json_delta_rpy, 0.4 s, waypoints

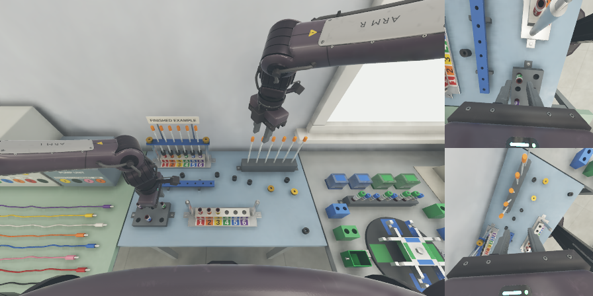R 515 -123 1162, 0 1 -100, -86 -50 0, 38. L 382 235 940, 0 0 -100, -100 1 0, 32. Base. Head 0 52. Camera 131 2 1584, 61 0 -79, 0 -100 0

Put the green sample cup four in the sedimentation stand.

{"right": {"position": {"x": 0.3, "y": -0.4, "z": 0.0}}, "left": {"position": {"x": -1.5, "y": -0.6, "z": -36.6}, "rotation": {"roll": 0.1, "pitch": -0.2, "yaw": 0.1}}, "base": {"forward": 0.0, "left": -0.1, "turn_left": 0.0}}
